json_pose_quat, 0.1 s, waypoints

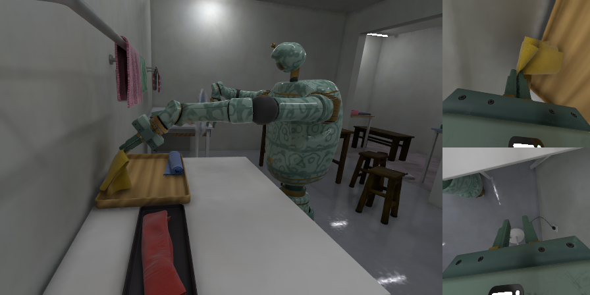R 409 -298 153, 17 6 -98, 98 1 17, 26. L 798 225 162, 82 1 -58, -58 0 -82, 3. Base. Camera 661 1030 386, -23 -94 -26, -97 22 6
{"right": {"position": [0.409, -0.298, 0.153], "rotation": [0.039, 0.700, 0.708, 0.084], "gripper": 0.026}, "left": {"position": [0.798, 0.225, 0.162], "rotation": [0.328, -0.630, 0.626, -0.321], "gripper": 0.003}, "base": [0.000, 0.000, 0.000]}

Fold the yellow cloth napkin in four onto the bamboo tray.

{"right": {"rotation": [0.034, 0.702, 0.708, 0.077]}, "left": {"position": [0.798, 0.225, 0.137], "rotation": [0.331, -0.628, 0.624, -0.325], "gripper": 0.005}}
